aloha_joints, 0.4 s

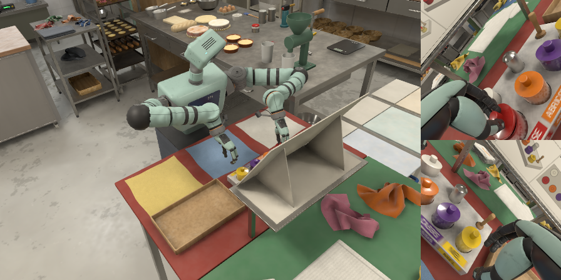R joints 130 66 -99 134 -134 86 -104, 461 -106 958, 1 0 -100, 100 1 1, 34, tips 12 16 105, 20 63 105, 5 63 105. L joints 85 70 -57 127 90 -94 95, 511 147 928, 0 0 -100, -98 20 0, 9, tips 13 -28 104, 20 -49 106, 5 -50 105. Torso joints 153. Base. Camera 1230 -691 1828, -66 43 -62, 59 80 -7
[1.482, 1.213, -1.001, 2.215, 1.564, -1.647, 1.663, 0.11, 0.013, -0.028, 0.104, 0.020, -0.049, 0.106, 0.005, -0.050, 0.105, 2.262, 1.151, -1.728, 2.344, -2.345, 1.498, -1.820, 0.42, 0.012, 0.016, 0.105, 0.020, 0.063, 0.105, 0.005, 0.063, 0.105, 0.153, 0.000, 0.000, 0.000]

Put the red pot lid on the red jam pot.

[1.468, 1.208, -1.006, 2.216, 1.544, -1.641, 1.664, 0.00, 0.015, -0.036, 0.101, 0.020, -0.044, 0.105, 0.005, -0.047, 0.104, 2.262, 1.151, -1.728, 2.344, -2.345, 1.498, -1.820, 0.42, 0.012, 0.016, 0.105, 0.020, 0.062, 0.105, 0.006, 0.063, 0.105, 0.153, 0.000, 0.000, 0.000]
